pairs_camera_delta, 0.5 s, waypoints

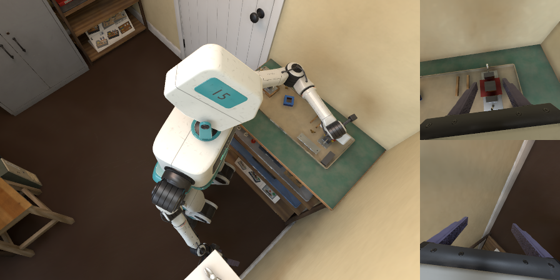R 99 651 1491, 62 45 65, -66 -16 74, 128. L 606 -36 1312, 40 1 92, 67 67 -30, 73. Base. Camera 2038, 0 -41 -91

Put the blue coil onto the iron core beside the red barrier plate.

R: position x=+0 y=+0 z=+0 | L: position x=-37 y=-53 z=-16 rotation rx=-1.2 ry=+3.7 rz=+12.2 | base forward=+0 left=+0 turn_left=+0.0
